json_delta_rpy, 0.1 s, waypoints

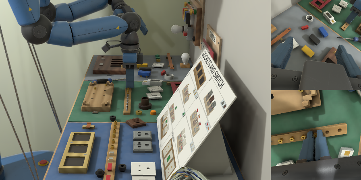R 469 -51 21, 0 0 -100, 1 100 0, 7. L 485 239 152, 44 -69 -57, -85 -53 0, 94. Base. Camera 483 -1483 510, 0 94 -34, 100 0 1

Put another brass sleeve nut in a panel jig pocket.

{"right": {"position": {"x": -0.5, "y": 0.0, "z": 4.8}, "rotation": {"roll": 0.1, "pitch": -0.2, "yaw": -0.2}, "grip": 0.00}, "left": {"rotation": {"roll": 0.0, "pitch": 0.1, "yaw": 0.0}}, "base": {"forward": 0.4, "left": 0.5, "turn_left": 0.0}}
